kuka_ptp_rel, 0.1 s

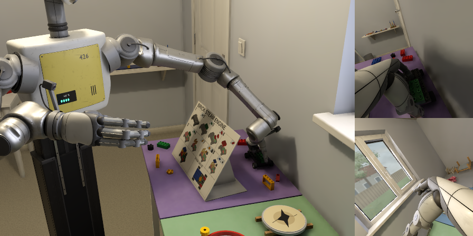R joints 34 48 -9 111 -112 41 -109, 636 -119 555, 22 94 -25, 97 -18 17, 104, tips 9 -10 133, 25 112 135, 7 113 135, -11 113 131. L joints 34 70 -67 59 -120 80 -13, 430 708 58, 16 31 -94, 89 -45 1, 55, tips 11 -2 134, 17 -100 136, 7 -47 79, -11 -44 71. Torso joints 828. Base. Camera 1247 -518 879, -69 60 -40, 67 74 -4

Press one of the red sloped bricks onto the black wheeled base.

L: PTP_REL {A1 0.19, A2 1.28, A3 0.07, A4 2.09, A5 0.34, A6 0.88, A7 0.59}
L: GRIP(55.7)
L: SET_middle({middle_x 0.0, middle_y 0.1, middle_z 1.0})
